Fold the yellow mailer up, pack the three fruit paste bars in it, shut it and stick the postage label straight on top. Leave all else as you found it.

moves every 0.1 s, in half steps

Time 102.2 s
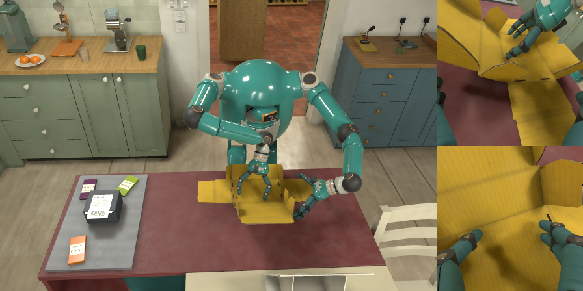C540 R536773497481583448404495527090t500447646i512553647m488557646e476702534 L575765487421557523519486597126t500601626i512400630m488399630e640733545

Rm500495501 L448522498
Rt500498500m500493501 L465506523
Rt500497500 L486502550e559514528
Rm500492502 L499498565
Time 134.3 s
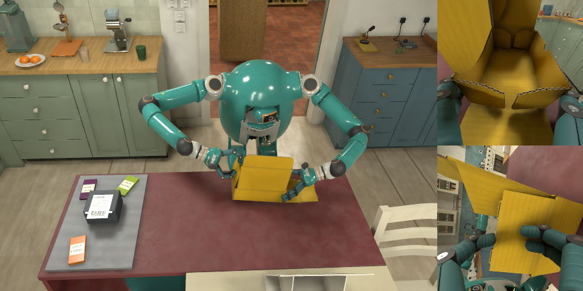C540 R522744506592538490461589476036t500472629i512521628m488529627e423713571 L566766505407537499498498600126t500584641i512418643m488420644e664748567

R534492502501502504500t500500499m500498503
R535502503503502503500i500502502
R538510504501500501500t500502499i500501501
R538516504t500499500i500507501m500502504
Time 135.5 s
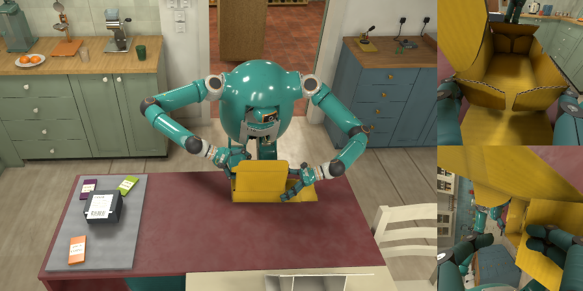C540 R530745507590541489457587476044t500468630i512530631m488530631e425713567 L565766506407537499499498600126t500583642i512419644m488420644e663748567

hold
R481510503502498490500
R464516505501494480500
R453526504500492473500
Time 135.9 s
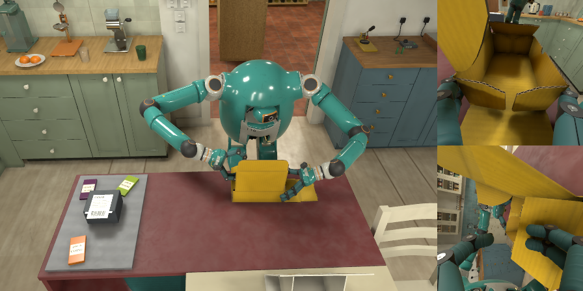C540 R525746507594533492466591475044t500468630i512530631m488529631e424716569 L565766506407537499499498600126t500583642i512419644m488420644e663748567

R453532504500492470500m500503500
R457538500500492467500e498566518
R466540498502490466500m500506501e508568506
R479536495501494477500m500507502
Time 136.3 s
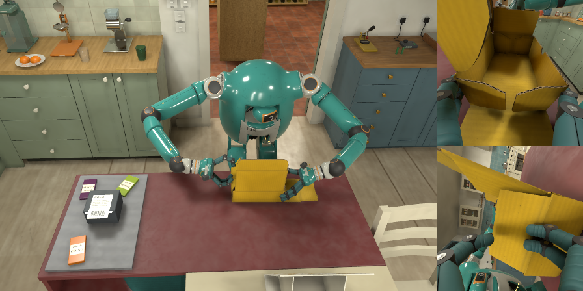C540 R517751507599510497489596474041t500468630i512528630m488525629e423729573 L565766506407537499498498600126t500583642i512420644m488420644e663748567

R492534494499498496500
R500538492498504515500m500512504
R506542489498506528500i500505502m500517505
R508542488495510534500i500509504m500522507
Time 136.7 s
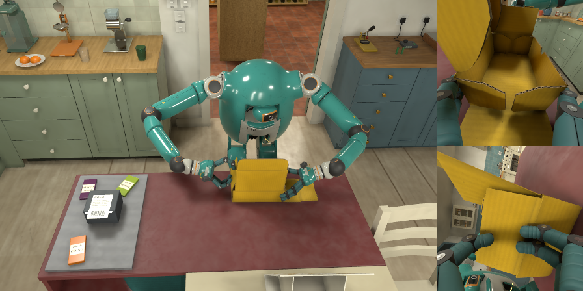C540 R517754506598521494478594473032t500468629i512520627m488514625e423728572 L565766506407537499498498600126t500582643i512420644m488420644e663748567

R508542488492512536500t500501500i500513505m500528508
R506544489492512536500i500517506m500532509
R505546488492512536500i500520506m500536509
R504546486493510531500i500523507m500542510
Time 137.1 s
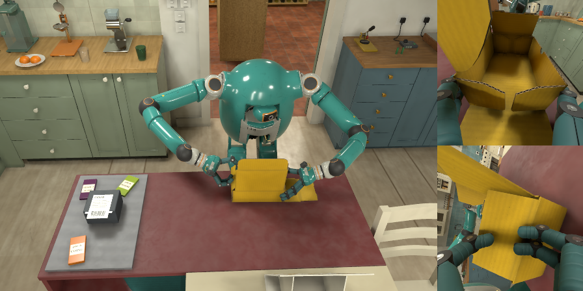C540 R519756506589544484454583469029t500469629i512518626m488511622e422718572 L565766506407537499498498600126t500581643i512420644m488420644e663748567

R501548486494510527500i500526507m500547510
R499548484494510524500i500528507m500551510
R501552483493510522500i500531507m500555510
R501556483490512525500t500500501i500533507m500555510
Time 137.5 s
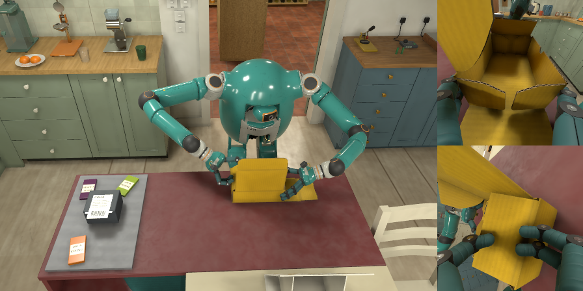C540 R520757505578557474437571468030t500469629i512520627m488514620e423709571 L565765506407537499498498600126t500581643i512420644m488420644e663748567

R498506491501500499500i500534506 L498504491500500500500
R498504491505496490500i500535506
R501520489i500527502
Ri500515501m500536505
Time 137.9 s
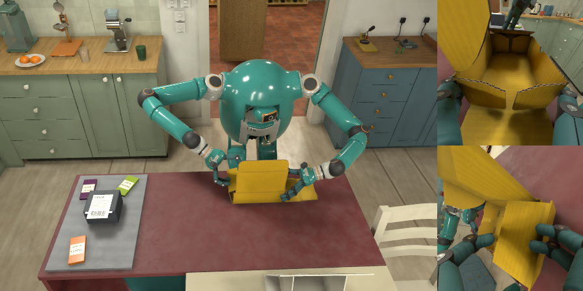C540 R519753504577558473436570468053t500469630i512545632m488535627e423705572 L565766506407537498497498600126t500582643i512419644m488420644e663748567

Ri500510501m500532505
Ri500504501m500527506 L497504497
Ri500499502m500524507
Ri500496502m500522508
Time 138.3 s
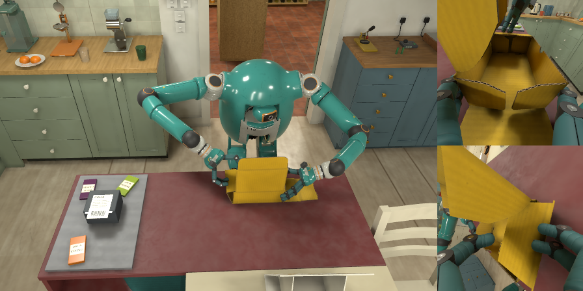C540 R518754504576559472435569469054t500470630i512546633m488536627e423705572 L565766506407537498498498600126t500582643i512420644m488420644e663748567

Rt500499499i500493501m500520508
Ri500491500m500519508
Ri500490499m500519509
Ri500490498m500520509
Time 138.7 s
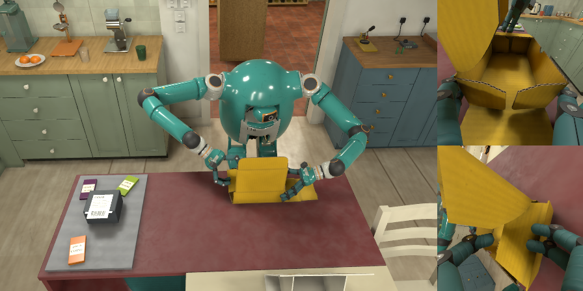C540 R519754504577558473436570469046t500469629i512536633m488529629e423705572 L565766506407537498498498600126t500582643i512420644m488420644e663748567

Ri500493498m500521509
Rm500522508
Ri500498499
Rm500525507
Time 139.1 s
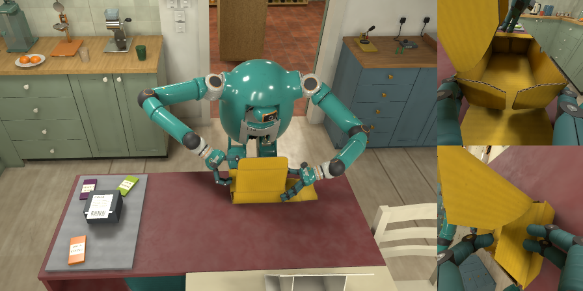C540 R519754503577557473437570468042t500468629i512531631m488525630e423706572 L565766506407537498498498600126t500582643i512420644m488420644e663748567

Rm500526507
Rm500527507
R507530502498500504500m500528506
R510532505491504516500
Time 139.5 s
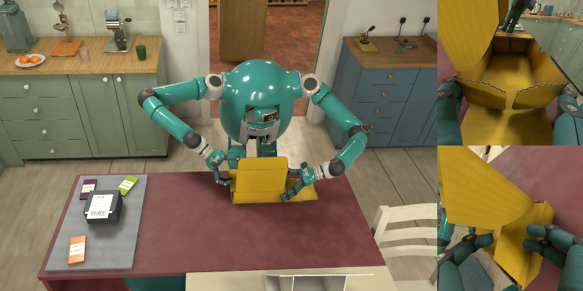C540 R519754504575560471434567467042t500468629i512530631m488525630e423705572 L565766506407537498498498600126t500582643i512420644m488420644e663748567

R509534508483506523500m500529506
R508534509480506526500m500530506
R504536510484508527500m500530506
R502540509487514525500m500529505
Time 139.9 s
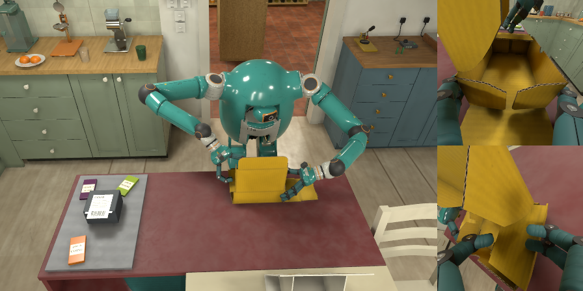C540 R521755504559568456420546462044t500468629i512530631m488529630e425699571 L565766506407537498498498600126t500582643i512421645m488420644e663748567

R500542506490520522500m500528505 L497504497501502499500
R495544507493522522500
R490550504493524522500
R486558502492526521500
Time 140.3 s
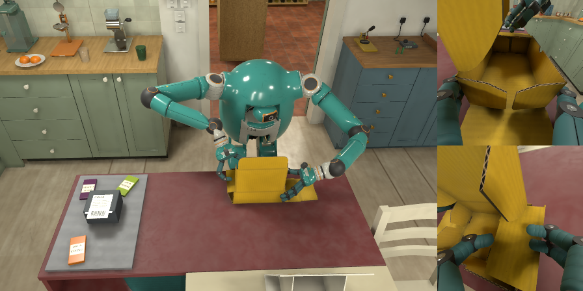C540 R520757504539571441408525469046t500468629i512530631m488534629e428700566 L566766505407537499498498600126t500581643i512422645m488420644e663748567

R490562501492524515500m500522506 Lt500496502
R492570500498520510500m500522507
R497578497503516503500m500521509 Lt500496502
R499502496501500499500m500519511 L499502496t500496502
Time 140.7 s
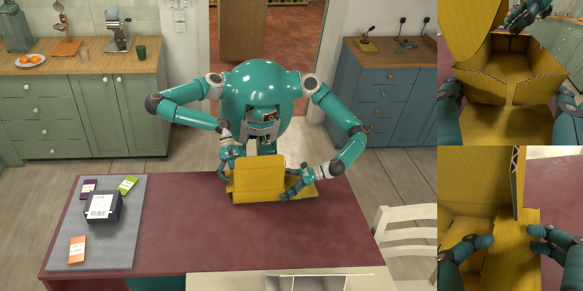C540 R519758503525569432403512477046t500469628i512530631m488534625e433703559 L565766506407537499498498600126t500579644i512421645m488420644e663748567

Rt500500501m500517512 Lt500496502
Rm500511508 Li500507503
R500508497m500497503
Rm500492502 L500502500500500500500
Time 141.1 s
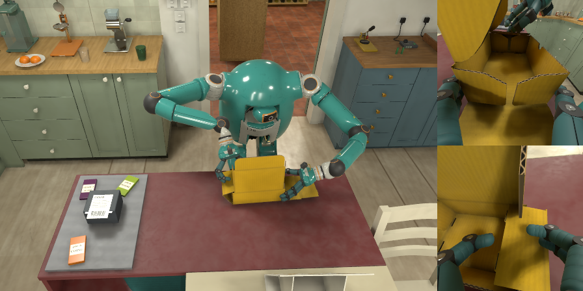C540 R519757503527570434404513475054t500469630i512530631m488550635e432702560 L565766505407537499498498600126t500579644i512421645m488420644e663748567

Rm500488501 L499504499
Rm500485500
Rm500482499
Rm500481497
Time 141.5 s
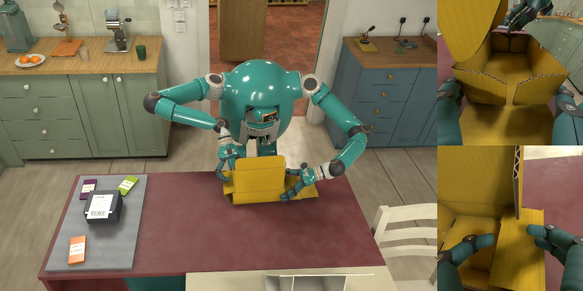C540 R518757502527569433404513475050t500469629i512530631m488542635e432702560 L565766505407537499498498600126t500579644i512422645m488420644e663748567

Rm500481496
Rt500500501m500482496
R503512503502500496500t500500501m500485496
Rt500501500
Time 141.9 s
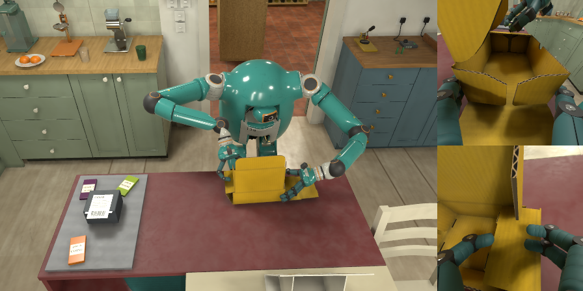C540 R519758502528569433404514475042t500469630i512530631m488525629e431702560 L566766505407537499498498600126t500579644i512422645m488420644e663748567

Rt500500499
Rm500497501
R501504501m500499501
R498496507507504493500m500501502
R495488512513506491500m500502502
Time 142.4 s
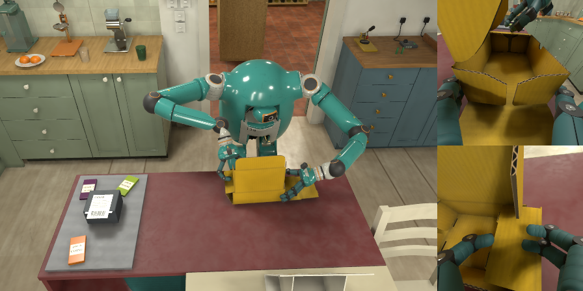C540 R519757503529570435404517476041t500469629i512530631m488523629e431702561 L565766505407537499498498600126t500579644i512422645m488420644e663748567

R485484513513500488500m500504502 L497504500
R478488511512494487500m500505501 L500508500
R473490508511490485500m500505500 L500512500
R473492508514488485500 L500512500
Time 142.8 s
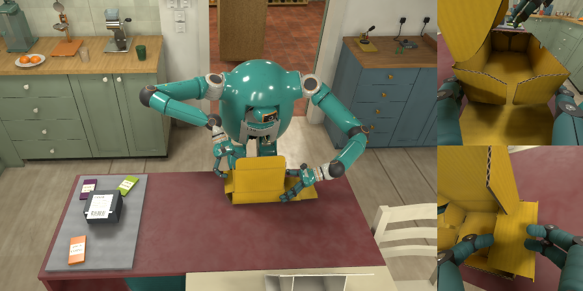C540 R515755506537573443407528475043t500469629i512530631m488528631e426698569 L565767505407537499498498600126t500579644i512422645m488420644e663749567

R471496504514488485500
R470502500511488485500
R469504498511490485500
R470504500512490484500 L500502500
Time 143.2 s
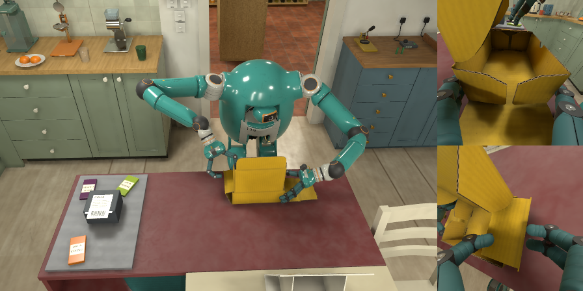C540 R509754507549573453413540471044t500469629i512530631m488530631e421696578 L565768505407537499498498600126t500579644i512422645m488420644e663749567

R476510497514490485500
R482516495512490487500
R488518495511490485500
R490518495511492485500
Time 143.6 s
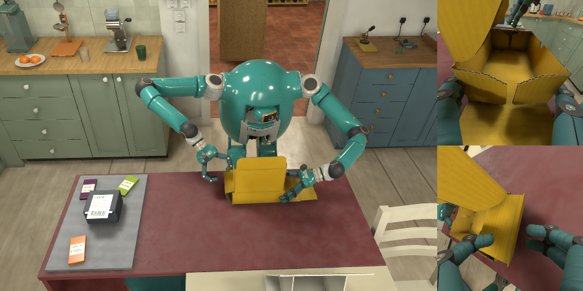C540 R505757506561571464421552469044t500469629i512530631m488530631e420697581 L565768505407537499498498600126t500579644i512422645m488420644e663749567

R495510497508494491500
hold
hold
hold
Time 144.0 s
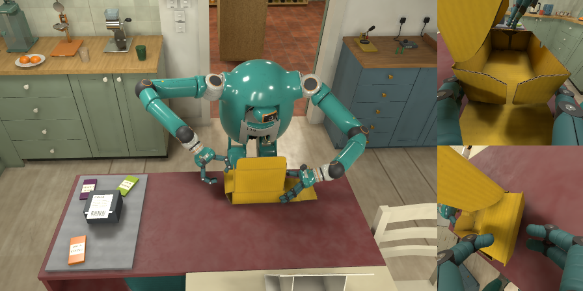C540 R505758506565569468424557469044t500469629i512530631m488530631e420698580 L565768505407537499498498600126t500579644i512422645m488420644e663749567

hold
R500502500
L500500500
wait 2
R513522497502496493500
R526540490502494487500 L500502500
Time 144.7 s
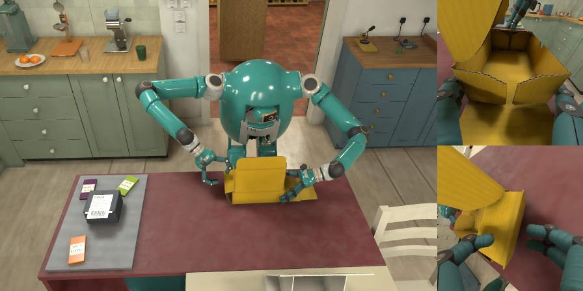C540 R506759506566568469425558468044t500469629i512530631m488530631e420700579 L565768505407537499498498600126t500579644i512422645m488420644e663749567

R536538487502494485500e513528464
R539520487499494487500
R542508487
R538506488496500498500t500500501
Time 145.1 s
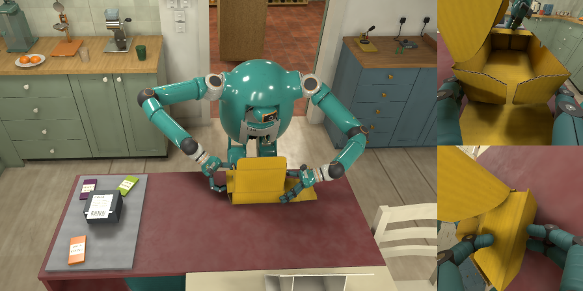C540 R515764503573562472432564465044t500469629i512530631m488530631e423705572 L565768505407537499498498600126t500579644i512422645m488420644e663749567

R528506489493502507500
R519506491492506512500t500501501
R515506492491510516500
R515508492491510516500
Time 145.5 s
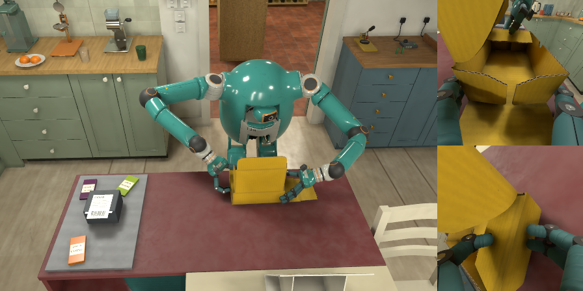C540 R519766501565567464425555465046t500468630i512531631m488531630e426701568 L565768505407537499498498600126t500578645i512422645m488420644e663749567

R510510494489510518500t500502500
R507512496488512519500
R506514498488514519500t500503500i500499500
R506516498486514520500m500498500
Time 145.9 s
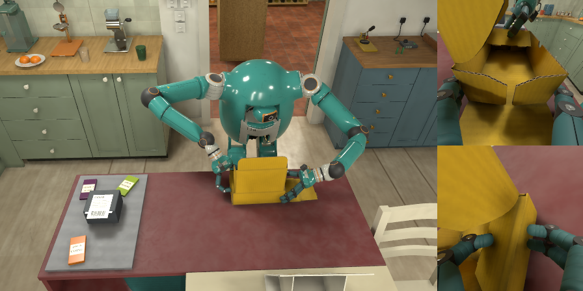C540 R520767500553570452415542467046t500468629i512531631m488531630e429699565 L566768505407537499498498600126t500578645i512422645m488420644e663749567

R506516495486514520500
R506514495485516519500i500498499
R506510495485516519500
R503510495488518519500
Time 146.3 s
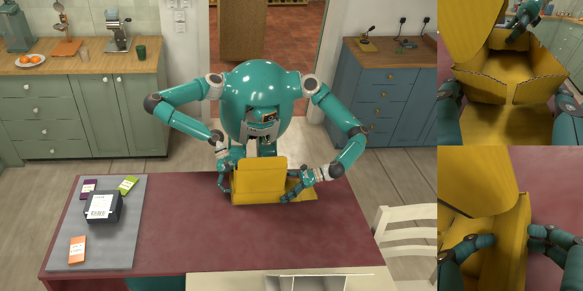C540 R520769499538571441408527473043t500470629i512531630m488531630e432703560 L565768505407537499498498600126t500578645i512422645m488420644e663749567

R503510495489518518500i500498500
R503512495489518518500m500498500
R503512495489518518500e541514461
R503512495489516518500t500500501
